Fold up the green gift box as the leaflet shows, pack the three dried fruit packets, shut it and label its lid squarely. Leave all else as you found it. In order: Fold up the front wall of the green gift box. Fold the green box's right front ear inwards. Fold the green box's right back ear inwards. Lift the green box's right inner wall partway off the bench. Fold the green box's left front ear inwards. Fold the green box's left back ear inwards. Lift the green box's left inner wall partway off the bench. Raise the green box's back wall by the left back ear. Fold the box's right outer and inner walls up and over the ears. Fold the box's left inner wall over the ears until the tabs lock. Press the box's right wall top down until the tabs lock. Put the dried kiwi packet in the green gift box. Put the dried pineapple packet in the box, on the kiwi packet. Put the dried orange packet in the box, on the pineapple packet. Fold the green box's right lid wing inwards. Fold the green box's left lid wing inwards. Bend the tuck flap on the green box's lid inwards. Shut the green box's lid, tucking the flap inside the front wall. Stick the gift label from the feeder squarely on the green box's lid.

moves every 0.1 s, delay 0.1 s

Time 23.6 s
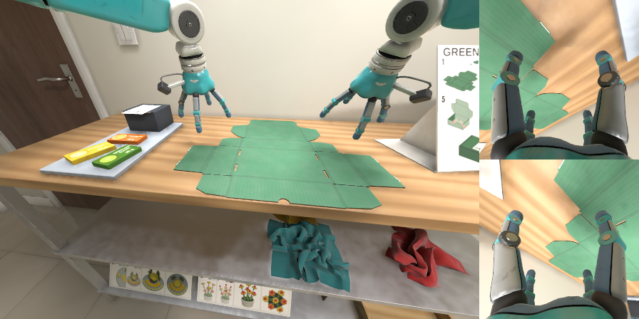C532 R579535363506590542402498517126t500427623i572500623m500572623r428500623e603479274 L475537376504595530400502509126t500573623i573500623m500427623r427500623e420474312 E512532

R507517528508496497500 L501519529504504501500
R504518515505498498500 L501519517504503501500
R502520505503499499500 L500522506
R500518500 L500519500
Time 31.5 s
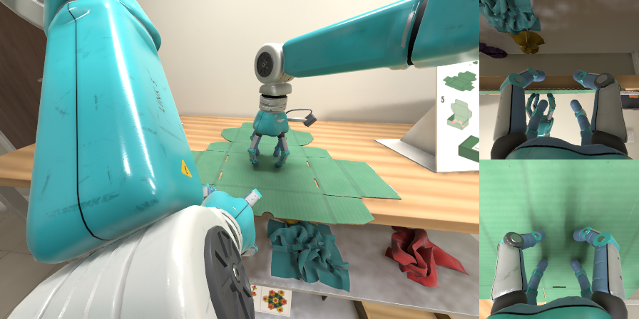C532 R519555342500600500420500439060t500464623i537500622m500536623r463500623e556488282 L497556297510564576424554465059t500537623i537500623m500464623r464500623e459481307 E512532

hold
hold
L503498517
L504497532e488482507
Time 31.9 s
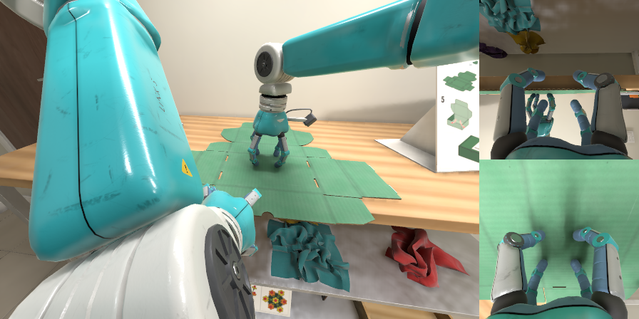C532 R519555342500600500420500440060t500464623i536500623m500536623r463500623e556488282 L497556298510564576424554465059t500537623i537500623m500464623r464500623e459481307 E512532

L503494527
L502490514
Ri501500502 L501478507
L501466507
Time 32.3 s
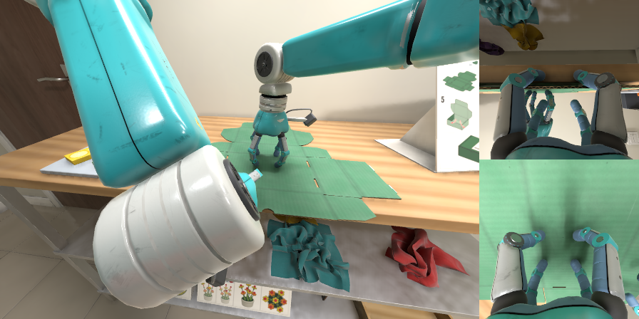C532 R519555342500600500420500439060t500464623i536500623m500536623r463500623e556488282 L499551308510564576424554464061t500538623i537500623m500464623r464500623e454473310 E512532

Rm500502501 L503463520t500498500
L505467534e482465503
Ri503500502 L506479540t500498499i497500499m500502499r502500499
L506492537t500494498i491500498m500507498r507500498
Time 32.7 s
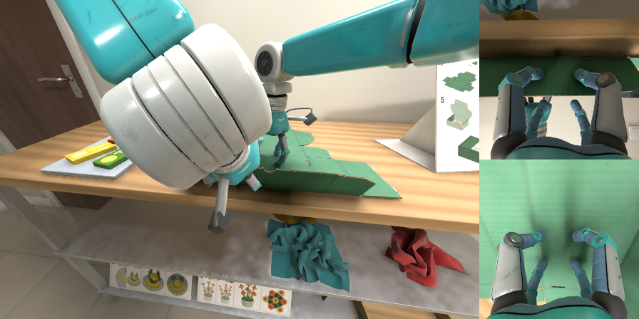C532 R519555342500600500420500439060t500464623i534500623m500536623r463500623e556488282 L500539319510564576423554465060t500538623i542500623m500464623r464500623e447461311 E512532

Ri505500502 L503499523t500494499i487500498m500509498r509500498
Ri506500502 Lt500500501i495500500m500497501r497500501
Ri507500502 Li497500500
Lr494500501
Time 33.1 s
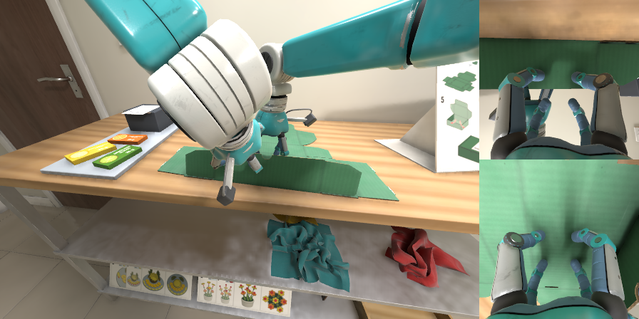C532 R519555342500600500420500439060t500464623i534500623m500536623r463500623e556488282 L501539324511564576423554465056t500535623i538500623m500466623r466500623e445460312 E512532

Ri508500501 Li497500500
Ri509500501 Li497500501m500499500
L499498502
Ri510500502m500503501 L500487503
L500477503499501502500i496500500
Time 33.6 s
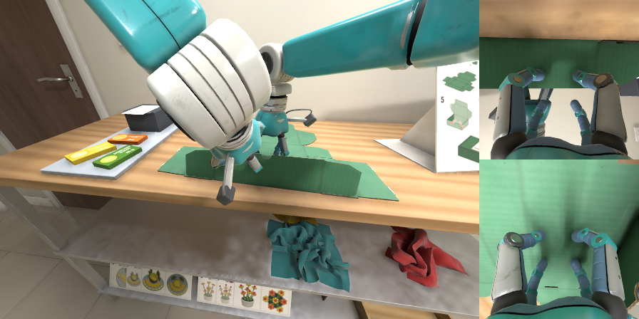C532 R519555342500600500421500439059t500464623i534500623m500536623r463500623e556488282 L501538324511564576423554465059t500536623i539500624m500463623r463500623e444458312 E512532

Ri510500502 L500480504495508509500e491473497
R500504499500500500500i511500502 L499490504490516516500i496500499e492472495
R500497498 L499498504486524521500e489474495
R502489496i512500502 L499500503483530523500i501500500e489475494
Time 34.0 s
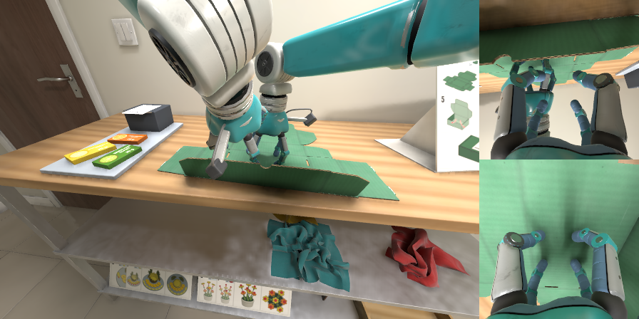C532 R519555342500600499421499439060t500464623i536500623m500537623r463500623e557487282 L501532326511574567410536475059t500536623i535500623m500463623r463500623e440447310 E512532

R508489491501500502500i505500500m500501500 L499500502482534522500i502500500
R513494485501500503500i496500499m500499499 L499500502483535519500e495479493
R515498482501500504500i493500499m500498499 L499501503485534515500
R514499482501500504500i494500499e538501497 L499501503486533512500
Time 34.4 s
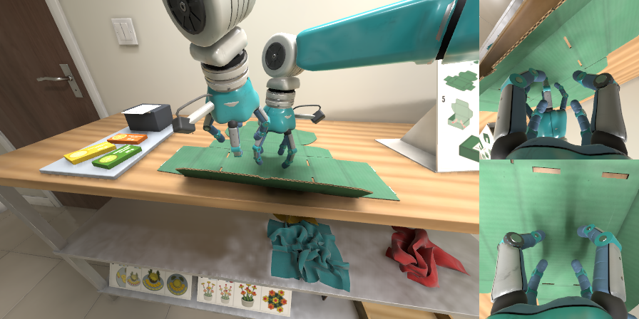C532 R523552338497600501421498439061t500464623i542500624m500538623r463500623e573488282 L501533326512591539402505518059t500536623i536500623m500463623r463500623e437438307 E512532

R514499482500500503500e533502495 L498501503486532510500
R515499482500500503500i498500500e531503493 L499501502486533507500e484522508
R516500482500500504500 L499504501486533505500e480537512
R516499481500500504500i499500500 L498512501488528503500e486537510
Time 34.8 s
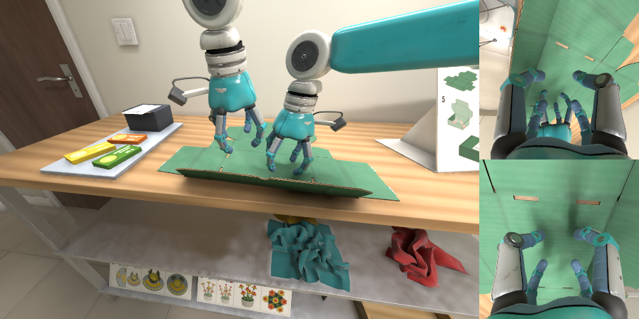C532 R529552330492600502421495439060t500464623i537500623m500537623r463500623e587489279 L500534327513598513421502562059t500536623i536500623m500463623r463500623e431447310 E512532

R516499480500500503500 L498522500492521501500
R510499487500500502500 L500535498496512501500
R503499493 L499544495
R499500491 L498531492500501500500
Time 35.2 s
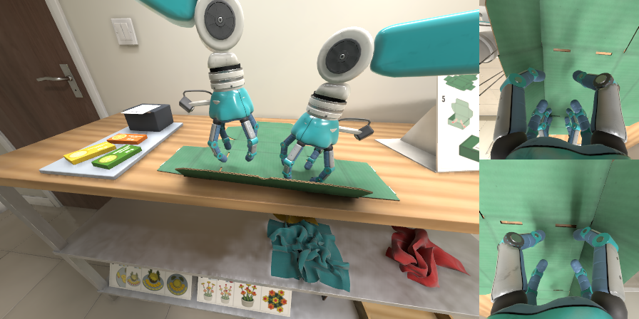C532 R534552324488599502421492439060t500464623i537500623m500537623r463500623e596490276 L500546327512599498440508579059t500536623i536500623m500463623r463500623e431461313 E512532

R498501484 L498512488
R497501478 L498501482i501500500e499493499
R497500476 L497499477
R497499475 L496499475
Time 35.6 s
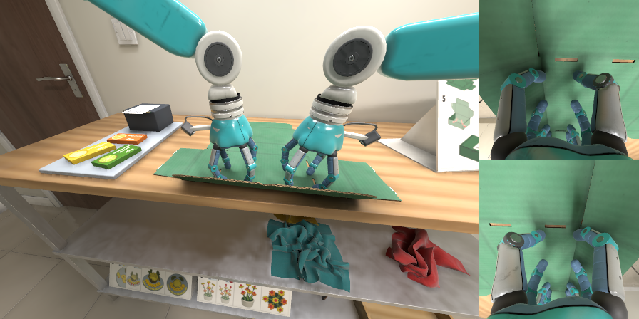C532 R534552318488599502421491439060t500464623i537500623m500537623r463500623e598490274 L499552322512599498440508580059t500536623i535500623m500463623r463500623e432461313 E512532

R496498473 L496499473
R496499471 L496499471
R497499473 L497498473i502500501
R498499478e505499496 L498498479
